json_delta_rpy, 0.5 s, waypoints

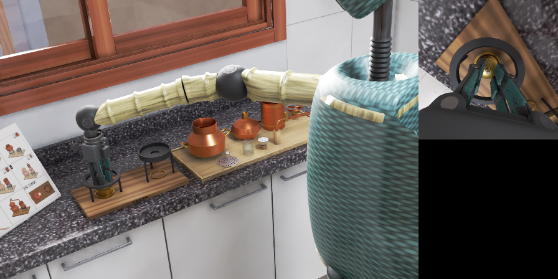R 946 169 1000, 0 0 -100, 24 -97 0, 22. Base. Camera -417 1027 1896, 62 -64 -45, -74 -66 -9

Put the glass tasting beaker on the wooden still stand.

{"arm": {"position": {"x": -7.6, "y": -11.1, "z": 71.0}, "rotation": {"roll": 0.2, "pitch": -2.0, "yaw": -0.4}}}
